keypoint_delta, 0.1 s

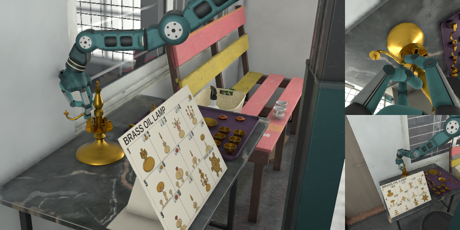R -270 570 1307, 19 98 2, 98 -19 10, 20, tips 0 29 106, 11 6 152, -11 7 152. Base. Camera 718, 1 40 92, 100 -3 0

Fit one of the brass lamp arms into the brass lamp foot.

R500507500515496501485502498t500500499i482489488m518489488 B500500500
